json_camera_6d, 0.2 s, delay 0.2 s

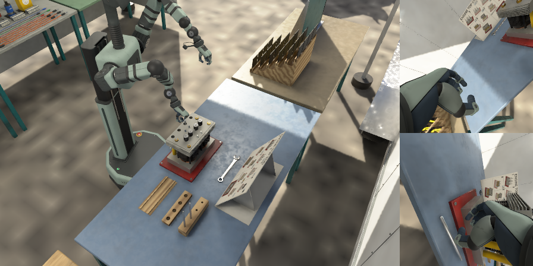R -105 -55 1905, -14 89 44, 93 27 -25, 12, tips 14 22 90, 15 56 91, 5 37 62, -8 33 56. L 32 -426 1946, 2 68 73, -82 -41 40, 14, tips 14 -21 90, 14 -59 91, 5 -36 62, -8 -34 56. Base. Camera 1428, -1 -68 -74
{"right": {"position": [-0.105, -0.055, 1.905], "rotation": [0.342, -0.369, 0.864, 0.929, 0.270, -0.252], "gripper": 0.012, "thumb": [0.014, 0.022, 0.090], "index": [0.015, 0.056, 0.091], "middle": [0.005, 0.037, 0.062], "ring": [-0.008, 0.033, 0.056]}, "left": {"position": [0.032, -0.426, 1.946], "rotation": [-0.570, 0.610, -0.550, -0.821, -0.409, 0.398], "gripper": 0.014, "thumb": [0.014, -0.021, 0.090], "index": [0.014, -0.059, 0.091], "middle": [0.005, -0.036, 0.062], "ring": [-0.008, -0.034, 0.056]}, "base": [0.000, 0.000, 0.000]}

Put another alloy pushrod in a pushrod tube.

{"right": {"position": [-0.105, -0.046, 1.917], "rotation": [0.383, -0.345, 0.857, 0.909, 0.308, -0.282], "gripper": 0.011, "thumb": [0.014, 0.022, 0.090], "index": [0.014, 0.056, 0.092], "middle": [0.005, 0.037, 0.062], "ring": [-0.008, 0.033, 0.056]}, "left": {"position": [0.032, -0.426, 1.945], "rotation": [-0.570, 0.610, -0.550, -0.821, -0.409, 0.398], "gripper": 0.014, "thumb": [0.014, -0.021, 0.090], "index": [0.014, -0.058, 0.092], "middle": [0.005, -0.036, 0.062], "ring": [-0.008, -0.034, 0.056]}, "base": [0.000, 0.000, 0.000]}
